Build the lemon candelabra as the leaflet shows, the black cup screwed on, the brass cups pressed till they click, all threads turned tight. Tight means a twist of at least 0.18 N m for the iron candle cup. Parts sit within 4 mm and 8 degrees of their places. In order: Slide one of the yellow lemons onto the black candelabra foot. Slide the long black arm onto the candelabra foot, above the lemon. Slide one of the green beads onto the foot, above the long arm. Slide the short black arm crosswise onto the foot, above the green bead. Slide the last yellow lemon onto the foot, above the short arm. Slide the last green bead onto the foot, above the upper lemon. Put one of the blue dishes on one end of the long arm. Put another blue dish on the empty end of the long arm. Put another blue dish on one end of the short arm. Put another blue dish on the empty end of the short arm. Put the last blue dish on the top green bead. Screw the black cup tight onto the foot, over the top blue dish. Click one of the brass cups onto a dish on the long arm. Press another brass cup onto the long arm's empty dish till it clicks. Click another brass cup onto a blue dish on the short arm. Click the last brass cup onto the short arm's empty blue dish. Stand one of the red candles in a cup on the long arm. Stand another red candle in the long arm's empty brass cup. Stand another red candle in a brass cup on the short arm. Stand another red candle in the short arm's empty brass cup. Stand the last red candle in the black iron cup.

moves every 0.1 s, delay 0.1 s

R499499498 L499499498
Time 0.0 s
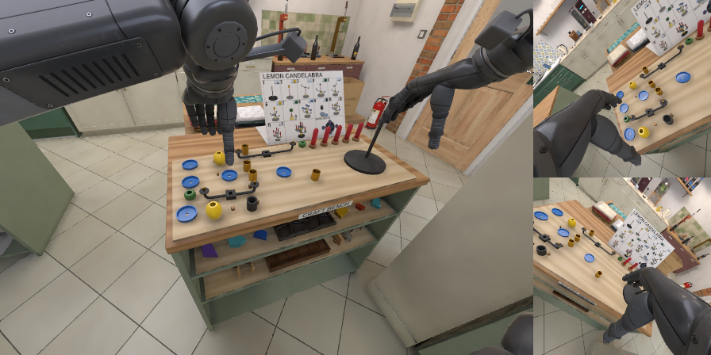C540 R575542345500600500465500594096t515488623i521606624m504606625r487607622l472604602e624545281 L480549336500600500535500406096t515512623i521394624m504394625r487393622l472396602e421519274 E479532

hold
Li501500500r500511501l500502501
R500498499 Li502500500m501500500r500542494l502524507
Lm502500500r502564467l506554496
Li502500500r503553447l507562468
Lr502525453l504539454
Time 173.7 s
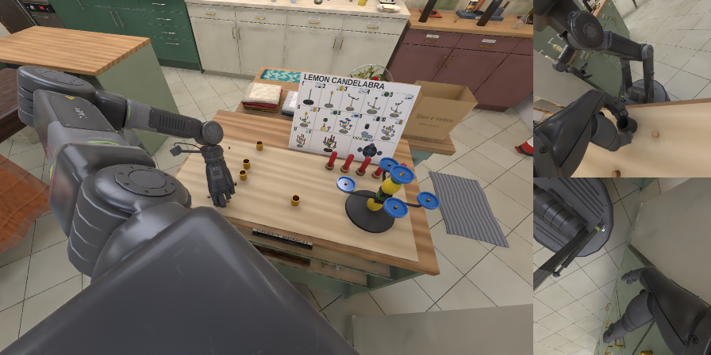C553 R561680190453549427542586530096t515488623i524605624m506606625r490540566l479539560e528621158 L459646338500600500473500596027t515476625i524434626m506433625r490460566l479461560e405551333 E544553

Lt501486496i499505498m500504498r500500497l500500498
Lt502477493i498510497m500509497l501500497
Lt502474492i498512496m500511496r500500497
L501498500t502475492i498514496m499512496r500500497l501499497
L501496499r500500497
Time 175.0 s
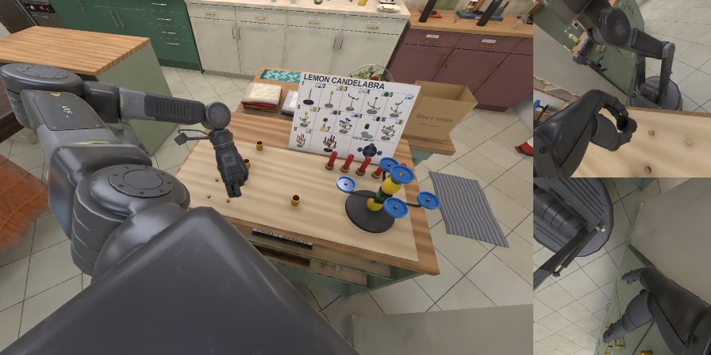C553 R561680190453549427542586530096t515488623i524605624m506606625r490540566l479539560e528621158 L476627337500600500454500589023t515473624i524434625m505434625r490459558l478459552e405550333 E544553

L555475497500479500500
L555475497500479500500
L554475497500479500500t503477492m501510496r499499499
L555474497500478499500e524508518
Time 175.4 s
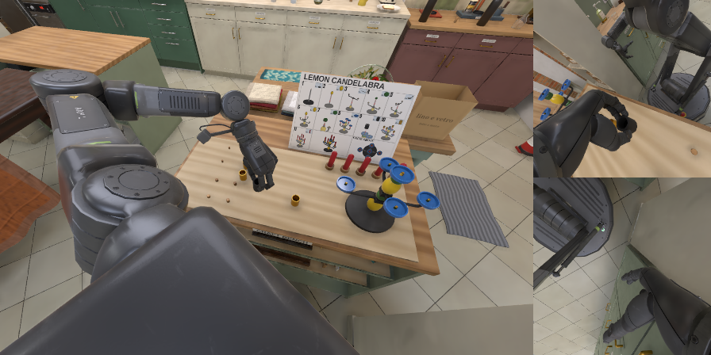C553 R561680190453549427542586530096t515488623i524605624m506606625r490540566l479539560e528621158 L495619336499600500433499574023t515473624i524434625m505434625r490458557l478458551e410554338 E544553

L554475497500479499500
L555474498500479499500
L554475497500479500500
L554475497500478500500
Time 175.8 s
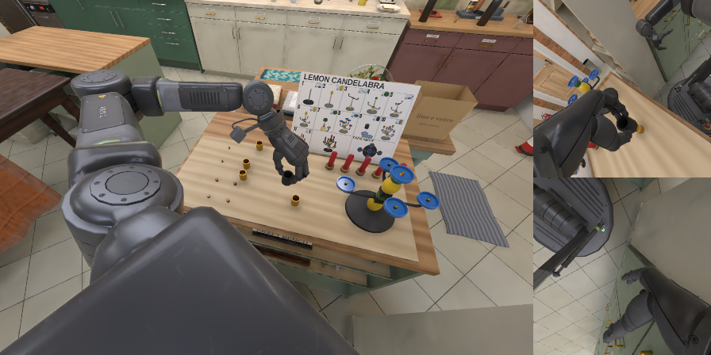C553 R561680190453549427542586530096t515488623i524605624m506606625r490540566l479539560e528621158 L519608335500600500413500549024t515473624i524434625m506434625r490458556l478458551e425558347 E544553

L555474497500478500500
L555475497500479500500
L555475498500479500500
L555475498500478500500e554492513
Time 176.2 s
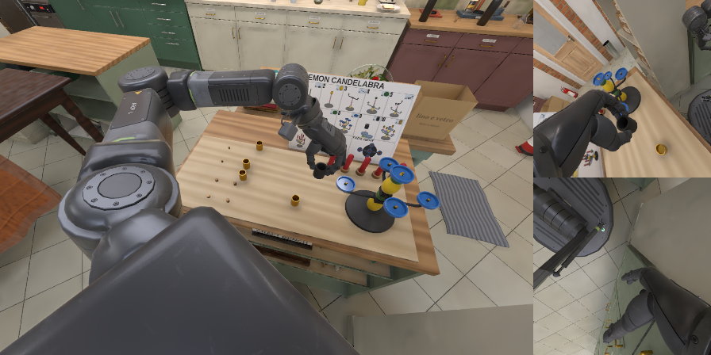C553 R560680190453549427542586530096t515488623i524605624m506606625r490540566l479539560e527621158 L537599334499600500403499526024t515473624i524434625m506434625r490458556l478458551e439559353 E544553

L555476498500478499500
L555479497500479499500
L557482496500479500500
L557487497500480500500t504477492m499511495r500499500
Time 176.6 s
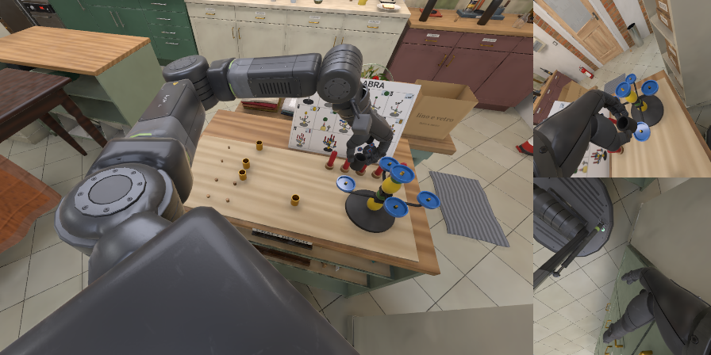C553 R560679190453549427542586530096t515488623i524605624m506606625r490540566l479539560e527621158 L562589332500600499400500493024t515473624i524434625m506434625r490458556l478458551e468555357 E544553

L554492497501485500500
L548497498501490500500
L535501499500494500500
L522502500
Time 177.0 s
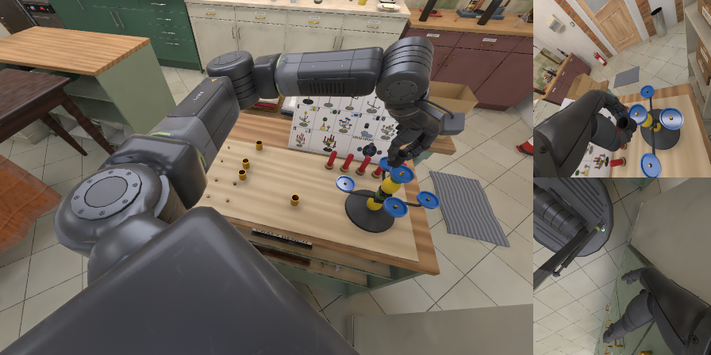C553 R560679190453549427542586530096t515488623i524605624m506606625r490540566l479539560e527621158 L582586331499600500403499474023t516473624i524434625m506435625r490457556l478458551e488553353 E544553

L510503501
L503502502t503476492i498514496
L500502502
hold
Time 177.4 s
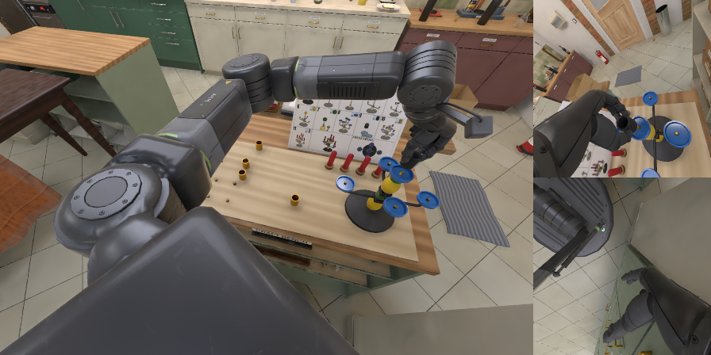C553 R560679190453549427542586530096t515488623i524605624m506606625r490540566l479539560e527621158 L586587331500600500404500473023t516473624i524434625m506435625r490457556l478458551e490554352 E544553

hold
hold
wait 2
L499499501
L498500501
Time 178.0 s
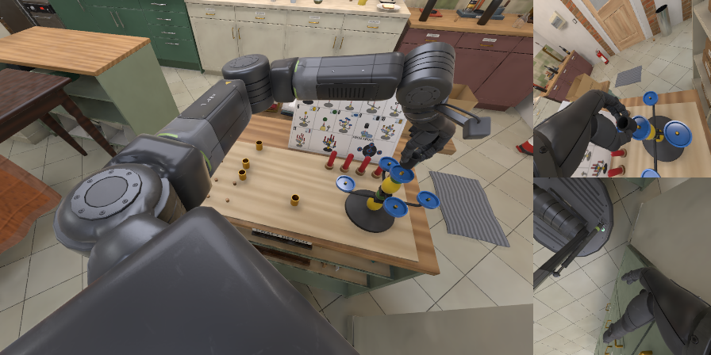C553 R560679190453549427542586530096t515488623i524605624m506606625r490540566l479539560e527621158 L586587331500600500404500473023t516473624i524434626m506435625r490457556l478458551e490554352 E544553

hold
hold
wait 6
L500500498500500499500
L500503495499500499500
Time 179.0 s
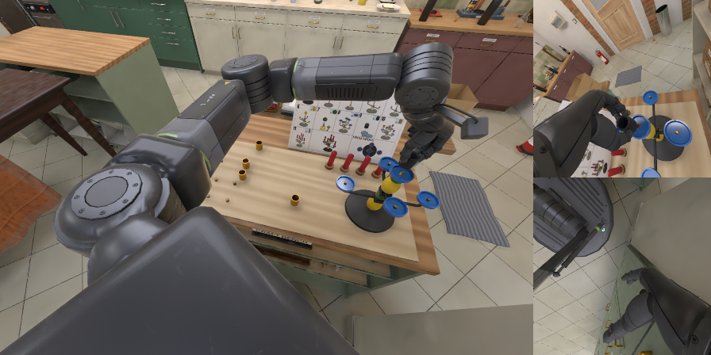C553 R560679190453549427542586530096t515488623i524605624m506606625r490540566l479539560e527621158 L586587332500600500404500473023t516473624i524434626m506435625r490457556l478458551e490554352 E544553

L500505495498500498500
L500506496t502476492m500510496
L500506498499500499500e496503501
L500508499e499502500
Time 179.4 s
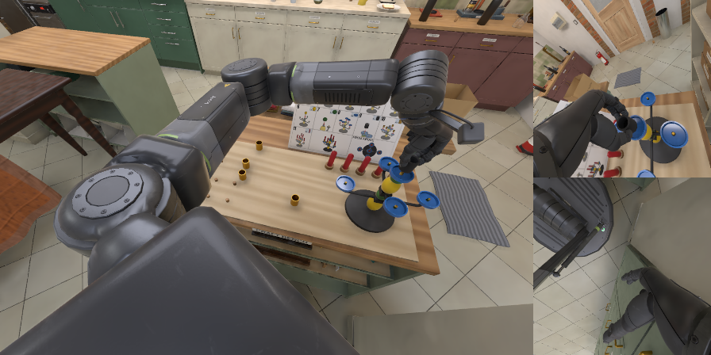C553 R560679190453549427542586530096t515488623i524605624m506606625r490540566l479539560e527621158 L586589330502600498404501473023t516473624i524434626m506435625r490457556l478458551e489556352 E544553

L500508500e499502500
L500508500
L500504501
hold
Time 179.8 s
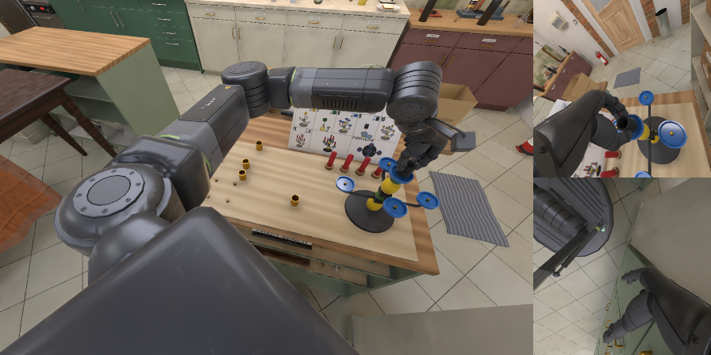C553 R560680190453549427542586530096t515488623i524605624m506606625r490540566l479539560e527621158 L586593329502600498404501473023t515473624i524434626m506434625r490457556l478458551e489557352 E544553

L499501500
hold
hold
L499501500500504500500t502482495i498511497m500508498
L499501500501511501500t502486496i498510497m501506498
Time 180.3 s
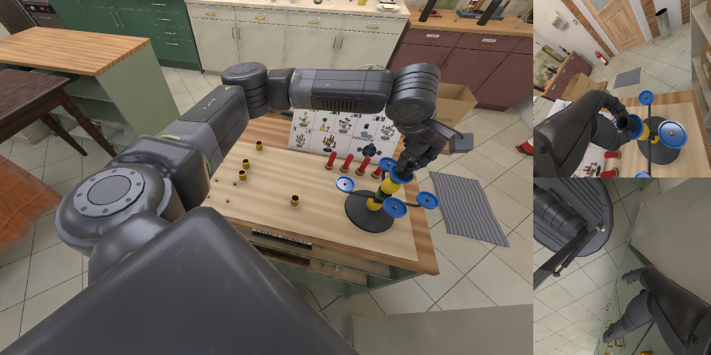C553 R560680190453549427542586530096t515488623i524605624m506606625r490540566l479539560e527621158 L586593329502600498404502473023t515472624i524434626m506434625r490457556l478458551e489557352 E544553

L499501500501516501500t502489498i498508498m501505499
L499501500501518501500t502491498i499508498m501504499
L499501500501519501500t501492498i499507498
L499501500501519501500
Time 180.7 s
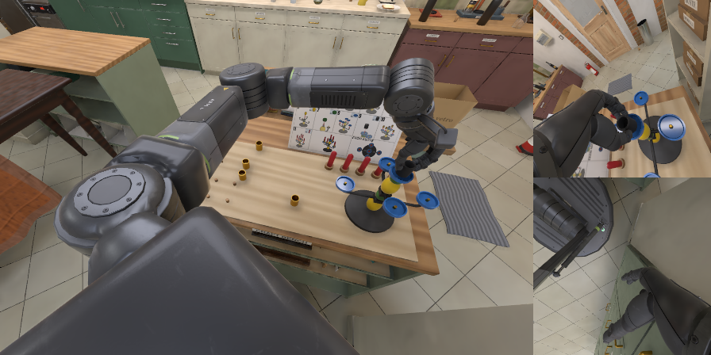C553 R560680190453549427542586530096t515488623i524605624m506606625r490540566l479539560e527621158 L586593330501600499400501493025t516473624i524433626m507433625r490457556l478458551e487558353 E544553

L499501500501525501500
L498501500501537501500t500490498i499508498
L498502500500547500500t501487497i499510498m500506498
L498502501500551500500
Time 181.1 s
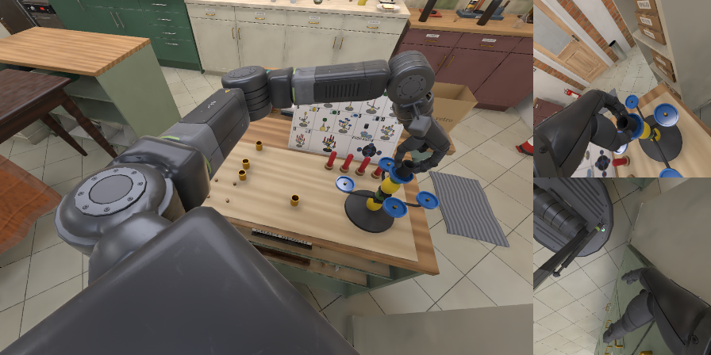C553 R560680190453549427542586530096t515488623i524605624m506606625r490540566l479539560e527621158 L586593330500600501406500534025t515473624i524433626m507433625r490457556l478458551e488559352 E544553

L498501501500551500500m499507497
L498501501500552501500t501489497i498510497
L499502501500551501500t501490498i498509498m500506498
L499502501500551500500t502491498
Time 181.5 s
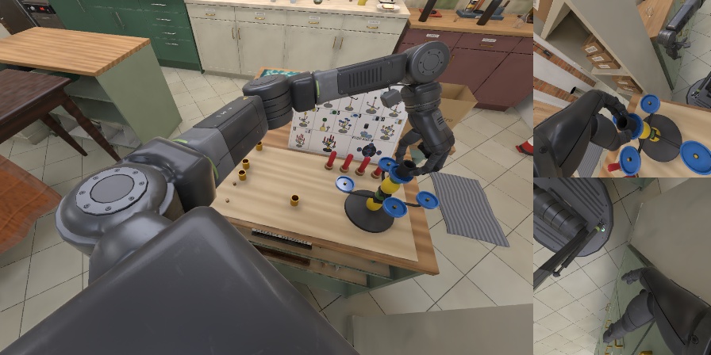C553 R560680190453549427542586530096t515488623i524605624m506606625r490540566l479539560e527621158 L586593330500600500456500590024t515473624i524433626m506433625r490457556l478458551e504560345 E544553

L498501502500551500500t502489498i499509498
L498501501500538501500
L498501501500518501500t502489498
hold
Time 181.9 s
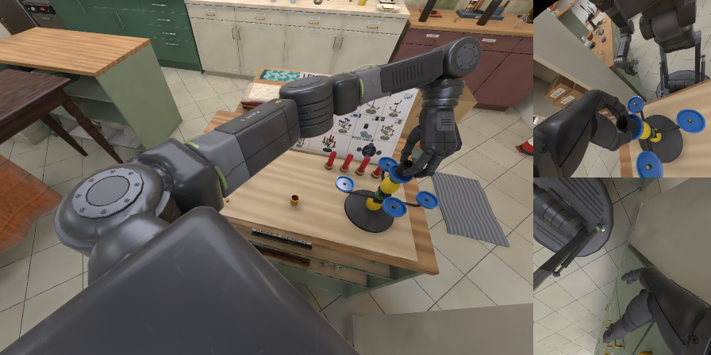C553 R560680190453549427542586530096t515488623i524605624m506606625r490540566l479539560e526621158 L586593330500600500504500600025t515474624i524434626m506433625r490457556l478458551e518555335 E544553

Lt502491498i498506498m500503499
Lt502492498
L498501502501494501500t502495499i499504499m500502500
L498501503501475501500t501499500i501501500m500501500
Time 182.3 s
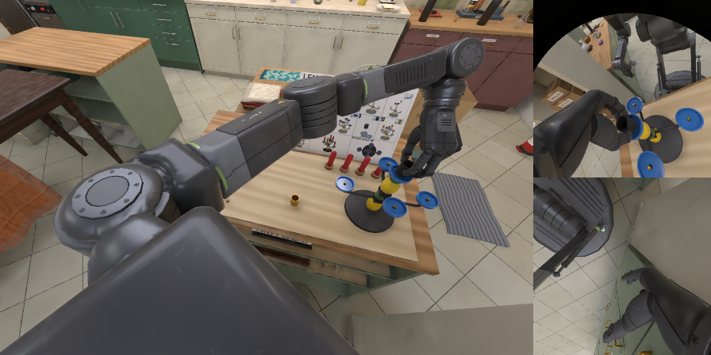C553 R560680190453549427542586530096t515488623i524605624m506606625r490540566l479539560e527621158 L586593330500600500504500600025t514474624i523434625m506433625r490457556l478458551e519555334 E544553

L497501504501456501500t500501500i501499500m500499500e454518535
L496501504500444500500i500499500e445518538
L497500504500442500500t500503500i500498500m500499499e445512531
L499500503500443499500t500503500i499498500m500500499e452505524
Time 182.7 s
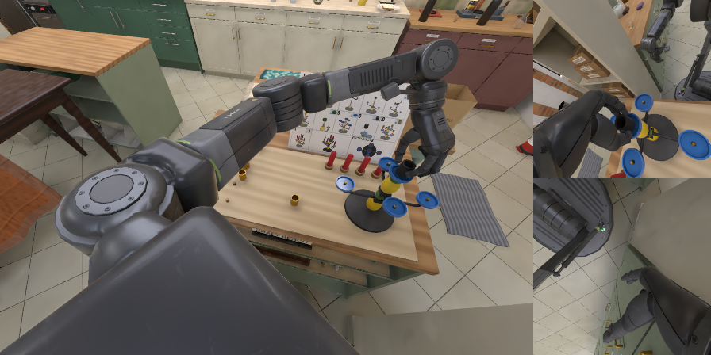C553 R560680190453549427542586530096t515488623i524605624m506606625r490540566l479539560e527621158 L586594330498600501441498581031t514475624i525431626m507428626r490457556l478458551e501561347 E544553

L500501502500444499500t500504500i499496500m500499499r500501502l500501501
L500500501499446499500i499497499r500500504l501503503
L499499501499448499500m500499500r500502506l501502505
L500499500500449499500i499500499r500501503e493495503
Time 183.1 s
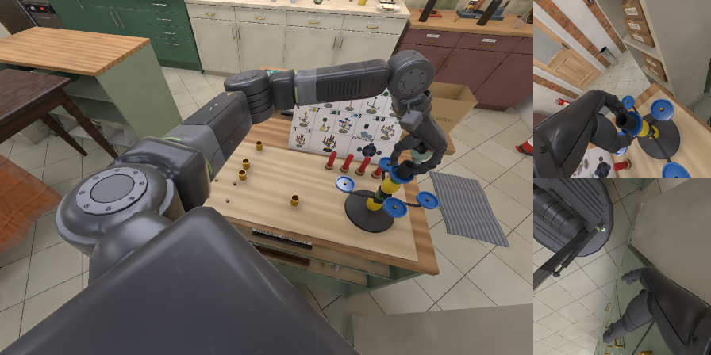C553 R560680190453549427542586530096t515488623i524605624m506606625r490540566l479539560e527621158 L585594330498600500404498528037t514479624i524426625m507427625r490458559l478460553e490561352 E544553

L500499499500449499500t501500500m500501500r500500502l500500502
L501499498500448499500i499502500m500501500r500502503l500500503
L501499499500445500500i500502500
L501499500500442500500r500501503l500500503
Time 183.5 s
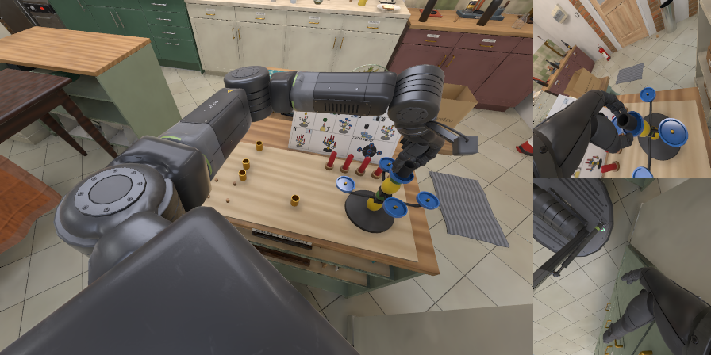C553 R560680190453549427542586530096t515488623i524605624m506606625r490540566l479539560e527621158 L585594330500600499413499451036t515479624i523427625m507428625r490460564l478461557e493558351 E544553

L501499499500441500500r500500502e544494479
L501500499500441501500t500496500i500503500m500504500l501500502e547488475
L501500499500441501500t500495500i500504500m500505500e545473473
L501500500501459501500e530461480
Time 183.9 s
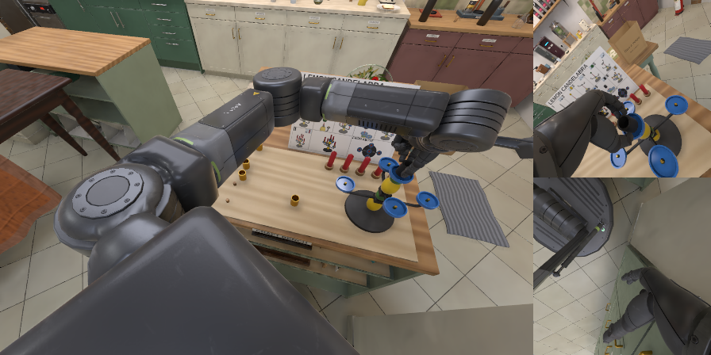C553 R560680190453549427542586530096t515488623i524605624m506606625r490540566l479539560e527621158 L586594330501600498466499406033t515477624i523429625m507430625r490460566l479461559e505556345 E544553

L500498501501499501500t500496500i500504500m500504500e501462498
L498499502500536501500t500501500i500504500e472480518
L496499502499555501500t501494499i500501500m500502499l500500499
L497499502499559500500t501484496i500505499m499505498r500499498l500500497
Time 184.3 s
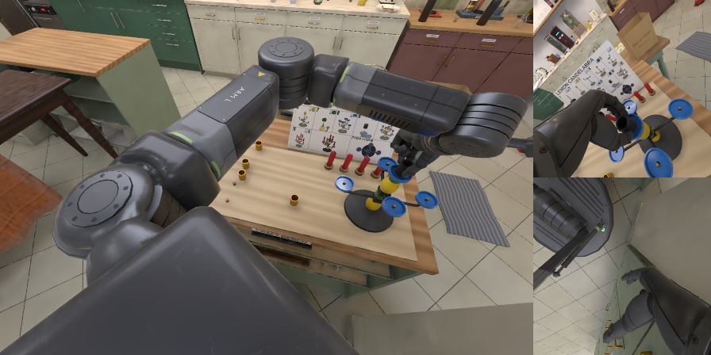C553 R560680190453549427542586530096t515488623i524605624m506606625r490540566l479539560e527621158 L586594330500600499451499413027t515476625i523432625m507434625r490460566l479461560e503544346 E544553

L499500501499560500500t501477493i499509497m499509496r500500497
L500499500500559499500t501481494m499508497r500500497
L500499500500555499500t500484495i498513497r500500497l501499498
L500499500499552499500t500486496r500500497l501499498
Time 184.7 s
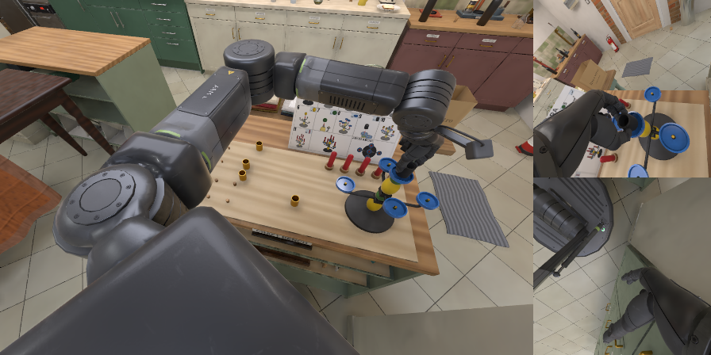C553 R560680190453549427542586530096t515488623i524605624m506606625r490540566l479539560e527621158 L586594330499600500404499473022t515470623i524430625m505436624r490460563l479461557e489549352 E544553

L500499499499550500500m501507498l501499498
L499499499499549499500t501487497i499512497m501506498r500500497l500500498
L498499499500549499500t501489497i499510497l500500498
L498499499500550500500t501490498i499509498m500505499r500499497l500500498e522520491
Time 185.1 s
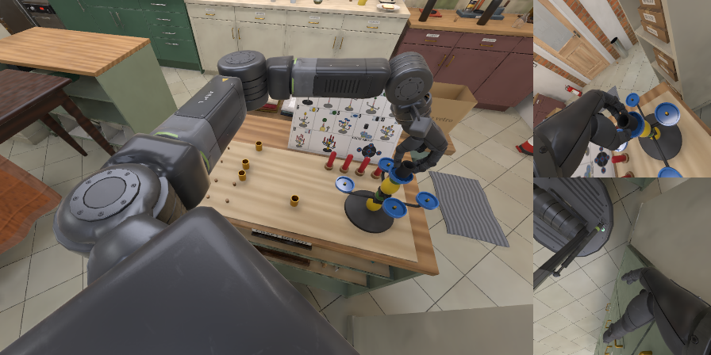C553 R560680190453549427542586530096t515488623i524605624m506606625r490540566l479539560e527621158 L586594331499600500407499537022t515470624i524430626m506435625r490460559l479460554e488554352 E544553

L497499499500553500500t501493498i499509498m500505499l500499498
L497499499499556500500i499508498r500499498
L497499499499558500500t501496499i499506499m500504499
L496500500499557501500t501499500i500502500m500502499r500500501l500501500
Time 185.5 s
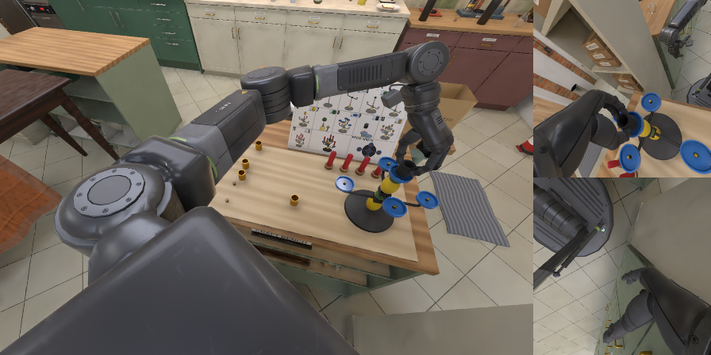C553 R560680190453549427542586530096t515488623i524605624m506606625r490540566l479539560e526621158 L586594330500600501456499590023t513470624i524430626m505434625r490459557l478459552e503557345 E544553

L496499500499552501500t501500500i500499500m500500499l500501501
L495499500499519501500t501501500i500499500m500499500
L495500501500479500500t501502500i500498500m501499500e476505519
L494500502500453500500t501502500i500497500m501498500
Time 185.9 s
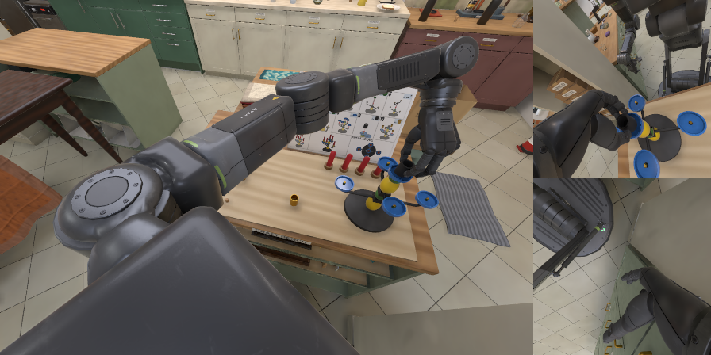C553 R559680190453549427542586530096t515488623i524605624m506606625r490540566l479539560e526621158 L586594331499600501482499598027t513472624i524428626m505431625r490459558l478460553e511555340 E544553

L495500502500444500500t501504500i500496500m500497500
L498500501499443499500m500500499
L500500500499446499500t500502500
L500499499499449499500i500501500m500503498e467491514
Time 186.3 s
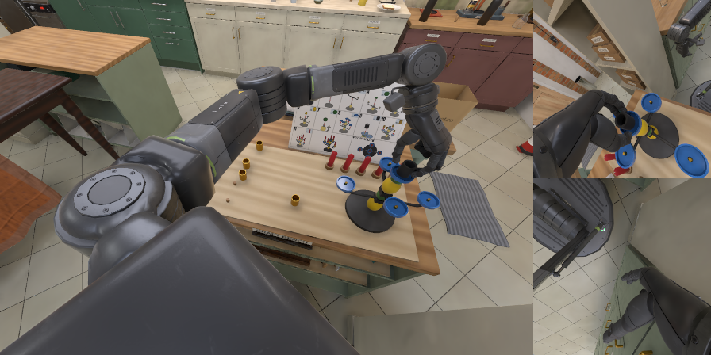C553 R560680190453549427542586530096t515488623i524605624m506606625r490540566l479539560e527621158 L586594330498600501420498560035t514476624i524424626m506427625r490459558l478460553e493558350 E544553

L500499499500451499500i500501500m500503499
L499499499500453499500i500502500
L500499499500453499500i500502500m500501500e498492501
L500499499500452499500
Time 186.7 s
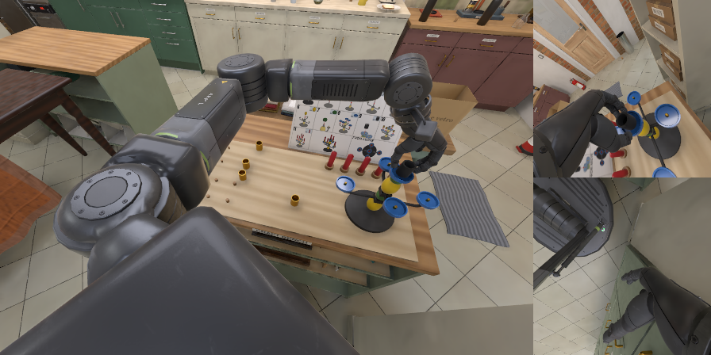C553 R560680190453549427542586530096t515488623i524605624m506606625r490540566l479539560e527621158 L585594330499600500400499498033t514476624i524426626m506429625r490459558l478460553e487553353 E544553

L501499499500449500500
L501499500500445500500m500500501
L502499500500442500500t500501500m500499501
L501500499500441500500t500502500r500501503l500500503e543493479
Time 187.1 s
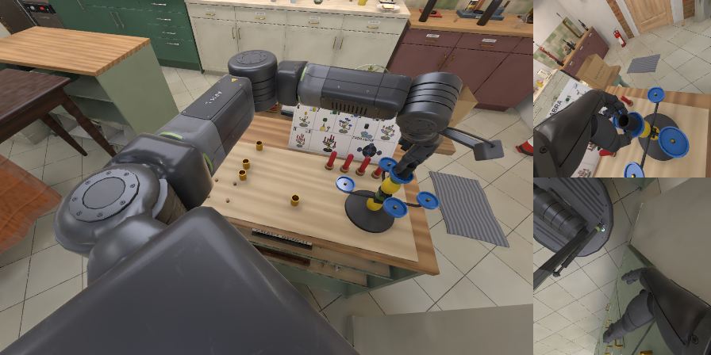C553 R560680190453549427542586530096t515488623i524605624m506606625r490540566l479539560e527621158 L585594330500600499420499439033t514476624i524427626m506429625r490459558l478460553e493551351 E544553

L501500499500441500500t501496500i500507499m501505500r500501508l501501507
L501500499500442501500t501496501e545483471
L500500499500453501500t501496500i500506500e536478473
L500498501501474501500i499500500m500500499r500499501l500500501
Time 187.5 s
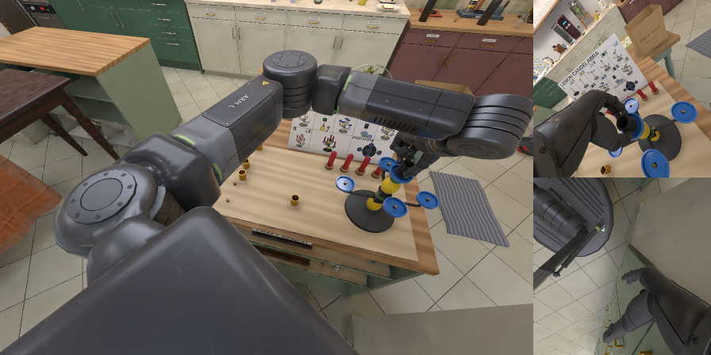C553 R560680190453549427542586530096t515488623i524605624m506606625r490540566l479539560e527621158 L586594330501600499494499400027t514475625i524432625m507433625r490460566l479461560e513546339 E544553

Lt502490497i499503499m500503498r500499498l500500498
Lt502482495i499507498m499507497r500500497
Lt502485496i499506498m499505498l501500497
L499499502500503500500t503481494i499508498m499507498r500500497
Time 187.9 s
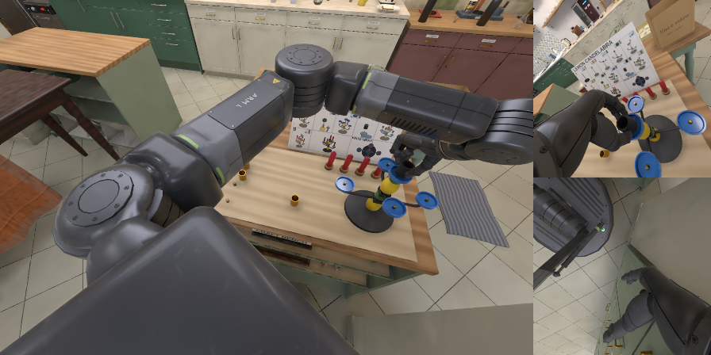C553 R560680190453549427542586530096t515488623i524605624m506606625r490540566l479539560e527621158 L586594330501600500501500400024t514474624i524433625m506435624r490460564l479461557e514545338 E544553

L499499502499522500500m500506498r500500497l501499497
L499499502499543500500t502480494i499510498m500508498e466495524
L499499503500556500500r500500497l500500498
L499499502500558500500t501481495m500507498l500500498
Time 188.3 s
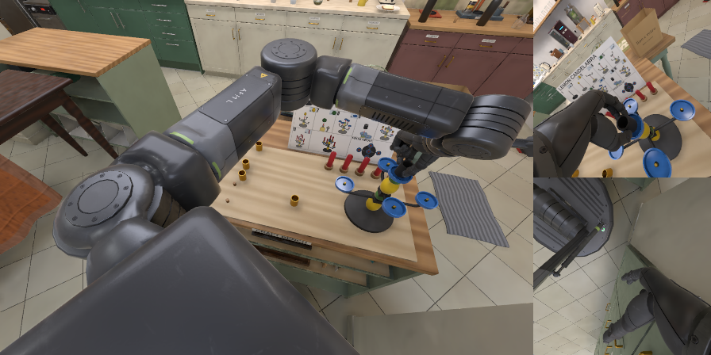C553 R560681190453549427542586530096t515488623i524605624m506606625r490540566l479539560e527621158 L586595330500600499465499406023t515473624i524433625m506435624r491460561l479460555e508544343 E544553

L499500501500560500500t501482495i498509497m500506498r499500497l500500498e454504523
L498500501499559500500t500485496i498508498m500505499l500500498
L498499501499555500500t500487497i499507498m500504499r500499498l500499498e468504512
L498499501499551500500t499489497i499507498
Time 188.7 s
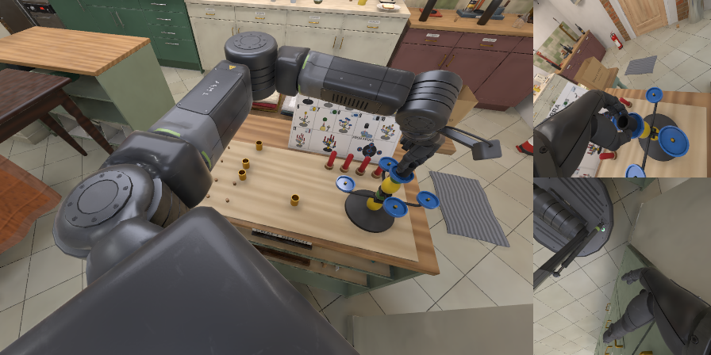C553 R560680190453549427542586530096t515488623i524605624m506606625r490540566l479539560e527621158 L586594330499600500405499468023t516472624i524431626m506435625r490460558l479460552e489545352 E544553

L499500501499548499500t499491498i499507498l500499499
L499500501499547499500t499493498m501505498r499499499l500499499
L498499501499546499500i499509498
L498499501500548500500t499493498r499499499
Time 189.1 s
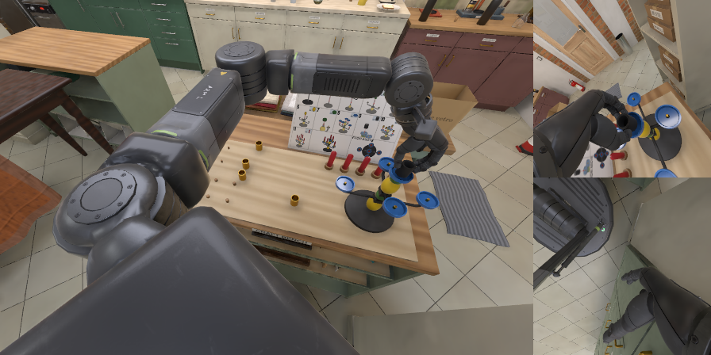C553 R560680190453549427542586530096t515488623i524605624m506606625r490540566l479539560e527621158 L586594330499600500405499531024t515471624i524430625m506433625r490459556l478458551e488550353 E544553

L498500500500550500500t499492498i499510498m500507498r500498499e526524489
L498500500500553500500t500491497i498511497m500508497
L497500501499557500500t500491498i498510498
L497500501499558500500t501496499i499505499m500504499r500501500
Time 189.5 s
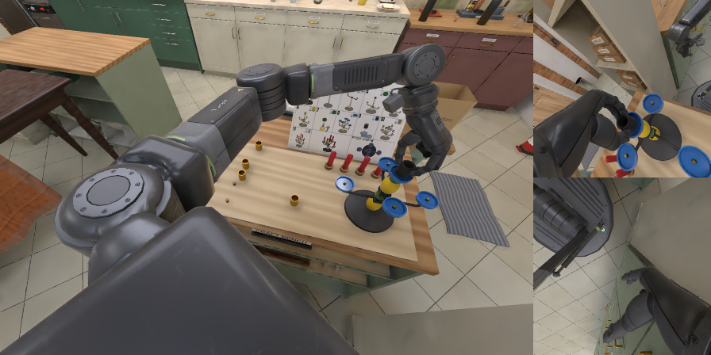C553 R560680190453549427542586530096t515488623i524605624m506606625r490540566l479539560e527621158 L586594330499600501439499579024t513471624i524431625m506433625r490457556l478458551e496557349 E544553

L497500501499557500500t501500500i501500500m501500500
L496499501500536501500t501501500i501499500m500499500
L496500502500498501500t501502500i500498500m500499500
L496500503500464500500t501502500i500497500m500498500e463509528
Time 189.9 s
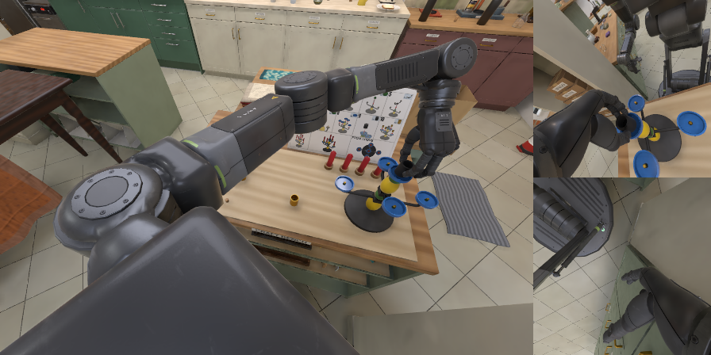C553 R560680190453549427542586530096t515488623i524605624m506606625r490540566l479539560e526621158 L586594331499600501490499599028t513473624i525430626m506430626r490458556l478458551e513555339 E544553

L496500502500447500500t501503500i500496500m500498500e446508536
L497499501500442500500m500499499
L499499499499444499500
L501498499499447499500m500503499
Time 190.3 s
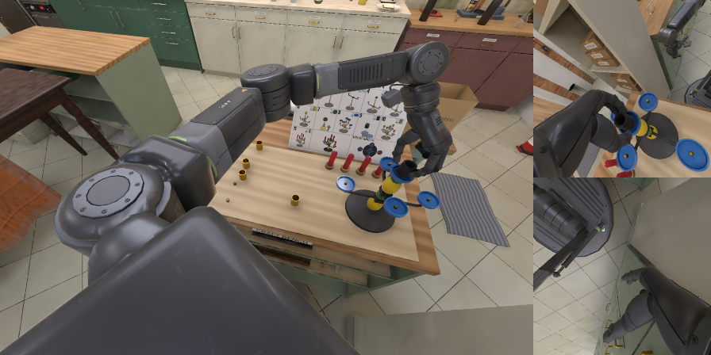C553 R560679190453549427542586530096t515488623i524605624m506606625r490540566l479539560e527621158 L585594330498600501426498567035t514475624i525425626m506425626r490458556l478458551e495556350 E544553

L501499499499450499500m500503499
L500499499500451499500m500503499
L499499499500453499500i500501500m500501500
L500499499500452499500t500502500i499502500r500501502l500501501e503491499
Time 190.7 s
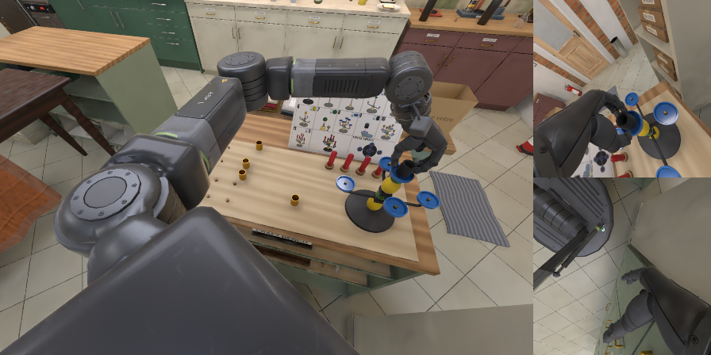C553 R560679190453549427542586530096t515488623i524605624m506606625r490540566l479539560e527621158 L585594330499600500401499514034t514476624i525425626m506429625r490458556l478458551e487553353 E544553

L501499499500451500500m500499501
L502499499500447500500
L501500499500443500500i500501500r500500501l500500501
L501500500500441500500r500500502l500500502e540493482
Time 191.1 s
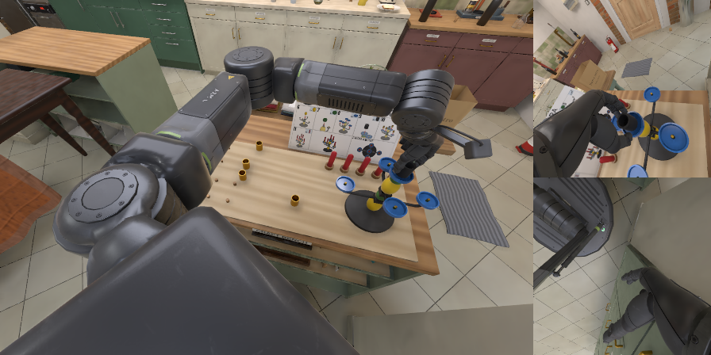C553 R560680190453549427542586530096t515488623i524605624m506606625r490540566l479539560e527621158 L586594330500600499420499439035t514478624i524427626m506428626r490459558l478459552e494550350 E544553

L501499499500441500500t501499501i500504500m500504500r500501508l501502508
L501499499500440501500t501496501i500506500m500506500e548490471
L501499499500448501500i500506500e542477470
L500499500501485501500t501495500i500504500m500504500
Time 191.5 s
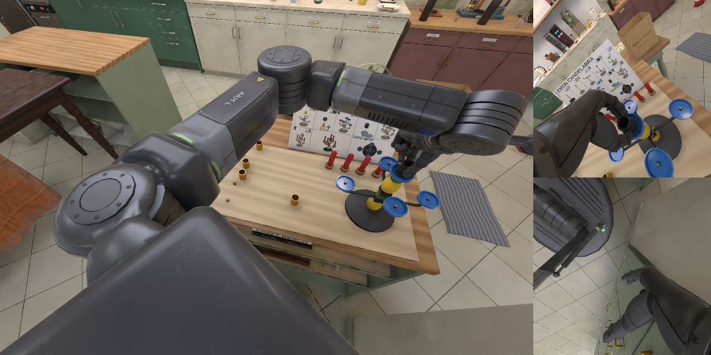C553 R560680190453549427542586530096t515488623i524605624m506606625r490540566l479539560e527621158 L586594330501600499478499402029t514476625i524431626m506432626r490460565l479461559e507548344 E544553

L499500502501527501500t501494499i499503499m500502499l500499500e480486512
L497500502500552501500t502488496i499505498m500505497r500500497l500500498e460500526
L497499502499558500500t501486496i499506498m500506497l501500497
L498499502499559500500t498489496m500504498r500500497l501500497
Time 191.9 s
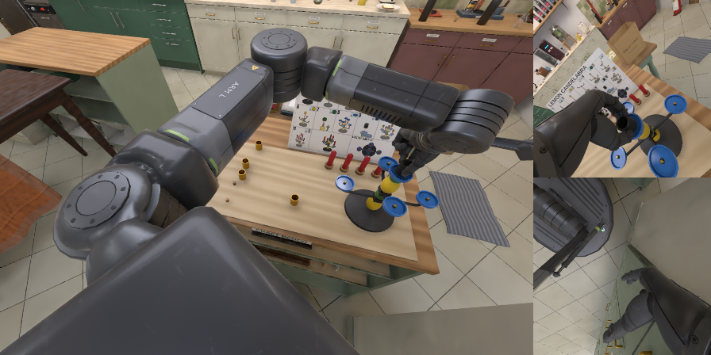C553 R560680190453549427542586530096t515488623i524605624m506606625r490540566l479539560e527621158 L586594330500600499438499422025t518473624i524432625m506434625r490460564l479461558e500543348 E544553

L498499502500558500500t497487497i499509498m500506498r500500497l501499497
L498499502500555500500t497486496m500507498r500500497
L498499502500550499500t497484495i498511497m500509497l500500498
L498499502499548499500t497485496r500500497l500500498
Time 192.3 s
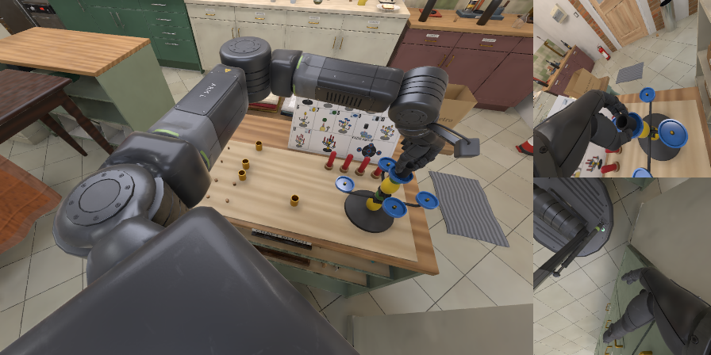C553 R560680190453549427542586530096t515488623i524605624m506606625r490540566l479539560e527621158 L586594330499600500403499477024t516472624i524432625m506433625r490460561l479460555e489547352 E544553

L498498502499546500500t498487496l500500498
L498498502499546500500t498488497m499509497r500499497l500499498
L499498502499547500500t498489497i499510498l500499498
L498499503499550500500t498490497e527519489
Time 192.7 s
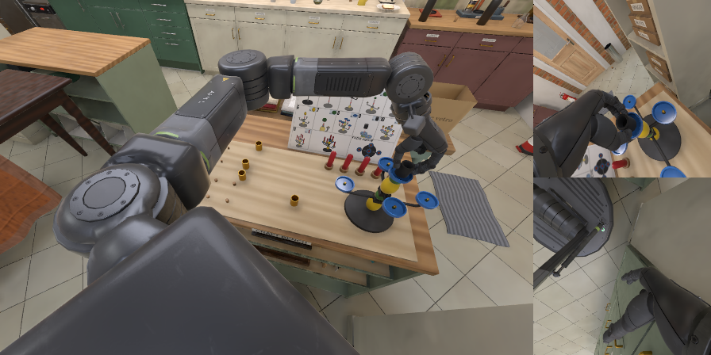C553 R560680190453549427542586530096t515488623i524605624m506606625r490540566l479539560e527621158 L586594330499600500408499539024t515471624i524432625m506433625r490460558l479460553e487552353 E544553

L498499503500553500500m500508497r499499499l500499499
L498499503500557500500t498492498i498509498
L498499502499557500500t500496499i499504499m500504499
L498499502499555501500t501500500i500499500m500501500r501501500l500501500
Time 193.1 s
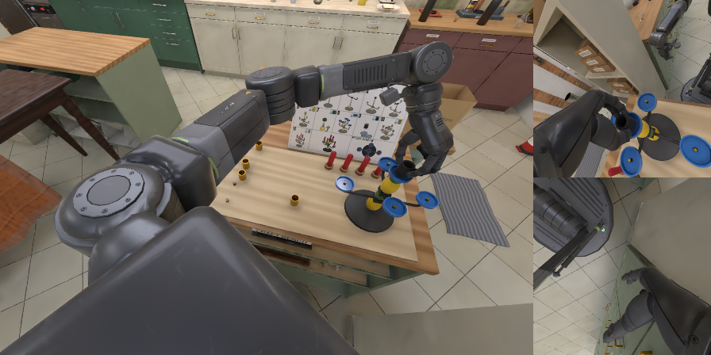C553 R560680190453549427542586530096t515488623i524605624m506606625r490540566l479539560e527621158 L586594330500600501466499594024t514471624i524432626m506432625r490459556l478459551e506556344 E544553

L498499502500545501500t501501500m500499500
L498498501500526501500t501502500i500499500
L498499501500509500500t500503500i500498500m500499499
Lt500504500i500497500m500498500
